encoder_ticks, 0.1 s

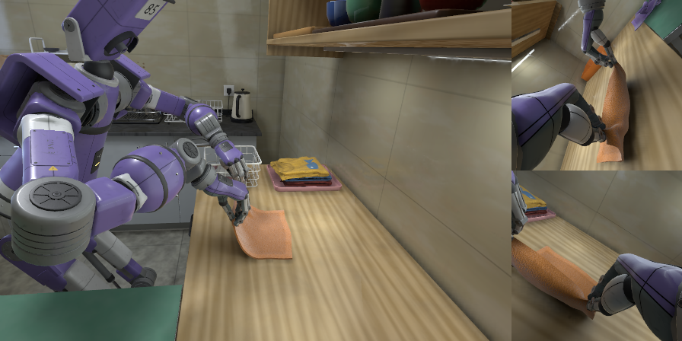R joints 78 64 -70 137 29 -70 73, 445 -152 117, 11 11 -99, 99 10 12, 0, tips 18 40 125, 22 52 126, 8 53 126, -13 47 121. L joints 80 55 -74 131 35 -45 14, 454 53 121, 40 -7 -91, -40 88 -24, 0, tips 15 -38 126, 22 -53 127, 7 -51 126, -13 -47 122. Torso joints 427. Base. Camera 451 -825 528, 6 92 -38, 100 -5 4
2936,2774,1253,3610,2380,1256,2876,0,18,40,125,22,52,126,8,53,126,-13,47,121,2961,2673,1210,3538,2451,1531,2212,0,15,-38,126,22,-53,127,7,-51,126,-13,-47,122,427,0,0,2048

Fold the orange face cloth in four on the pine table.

2939,2772,1254,3605,2387,1257,2873,0,21,83,100,18,26,112,5,38,118,-13,47,121,2963,2673,1209,3532,2458,1538,2206,0,22,-84,99,18,-23,111,5,-38,118,-13,-47,122,427,0,0,2048
